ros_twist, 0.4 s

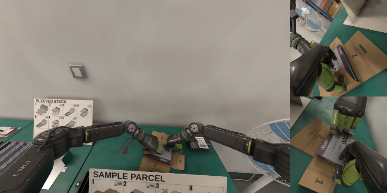R 458 -153 24, -20 3 -98, 32 95 -3, 11, tips 17 29 106, 17 65 108, 6 44 74, -10 40 66, -22 39 60. L 447 -36 45, 16 -17 -97, 36 93 -10, 29, tips 17 -16 107, 16 -78 108, 6 -43 74, -10 -40 66, -21 -39 60. Base. Camera 113 1 620, 86 2 -51, 2 -100 0

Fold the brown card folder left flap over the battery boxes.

right_twist: {linear: {x: -0.022, y: -0.060, z: 0.043}, angular: {x: 0.27, y: -0.33, z: 0.04}}
right_gripper: {position: 0.011}
right_thumb: {thumb_x: 0.000, thumb_y: 0.000, thumb_z: 0.000}
right_index: {index_x: 0.000, index_y: -0.006, index_z: -0.004}
right_middle: {middle_x: 0.000, middle_y: 0.000, middle_z: 0.000}
right_ring: {ring_x: 0.000, ring_y: 0.000, ring_z: 0.000}
right_little: {little_x: 0.000, little_y: 0.000, little_z: 0.000}
left_twist: {linear: {x: 0.002, y: -0.007, z: -0.043}, angular: {x: 0.40, y: -0.14, z: 0.09}}
left_gripper: {position: 0.028}
left_thumb: {thumb_x: 0.000, thumb_y: 0.000, thumb_z: 0.000}
left_index: {index_x: 0.000, index_y: 0.000, index_z: 0.000}
left_middle: {middle_x: 0.000, middle_y: 0.000, middle_z: 0.000}
left_ring: {ring_x: 0.000, ring_y: 0.000, ring_z: 0.000}
left_little: {little_x: 0.000, little_y: 0.000, little_z: 0.000}
cmd_vel: {linear: {x: 0.000, y: 0.000}, angular: {z: 0.000}}
